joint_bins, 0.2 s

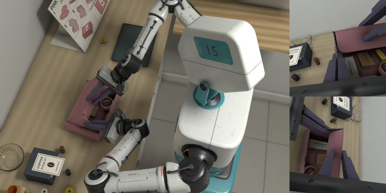R joints 105 35 -114 118 53 -48 8, 520 -39 1003, 56 35 -75, 81 -5 58, 23. L joints 75 21 -112 118 3 -92 109, 511 42 937, 89 -4 -45, -5 -100 -1, 3. Torso joints 408. Base. Camera 83 718 2399, 14 -51 -85, -95 -30 2

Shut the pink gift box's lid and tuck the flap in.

135 124 127 108 180 138 93 65 128 128 128 129 128 126 128 0 128 128 128 128
